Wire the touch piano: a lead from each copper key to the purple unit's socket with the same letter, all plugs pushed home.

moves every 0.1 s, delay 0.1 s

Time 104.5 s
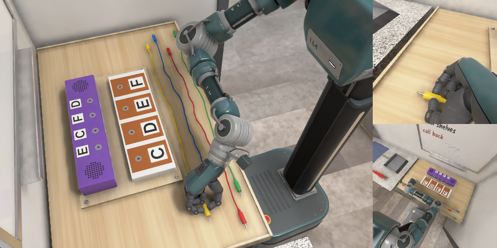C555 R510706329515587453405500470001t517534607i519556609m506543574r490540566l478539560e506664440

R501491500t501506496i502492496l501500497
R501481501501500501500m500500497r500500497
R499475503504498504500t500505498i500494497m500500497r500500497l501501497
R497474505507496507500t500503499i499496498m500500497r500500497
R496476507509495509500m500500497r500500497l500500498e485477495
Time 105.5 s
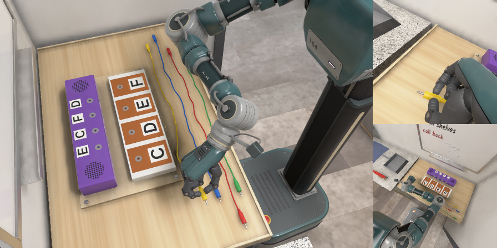C555 R507690334505595468409491460001t518534606i518556608m506544566r490541558l479540553e499651437

R501500499501500500500
hold
hold
hold
R496497508502498503500
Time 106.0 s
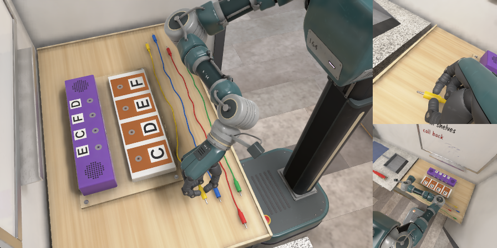C555 R507689334504595470409491460001t518534606i518556608m506544565r490541558l479541553e499651437

R489495518506496506500
R482493528509495509500e490481521
R478492535511493512500e489475527
R474491542514492514500e490473533
R471491546516491515500e493473536
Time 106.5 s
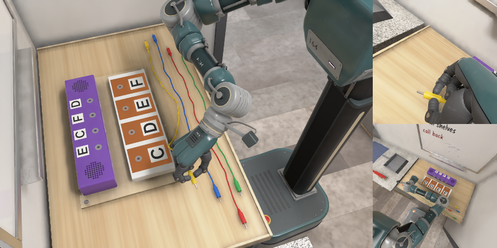C555 R497686348492598483415484449001t518534606i519556608m506544565r490541558l479541553e494641449

R470491547516491515500e496473538
R470492547516491516500e499475539
R470493547516491516500e502476541
R470494548516490516500e506477542
R470494548516490516500e510480542
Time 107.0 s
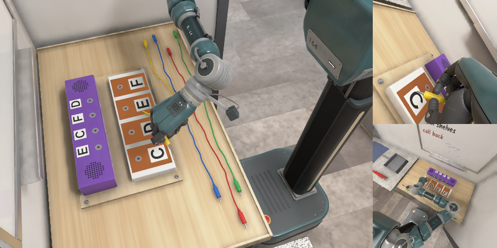C555 R479682374465593507431480431001t518534606i519556608m506544565r490541558l479541553e494628470

R470495548516491516500e513483542
R470496548516491516500e516484542
R469497549516491516500e520488542
R469497549516491516500e523491541
R470498549516491515500i501495497m500501500r500501499e525492539
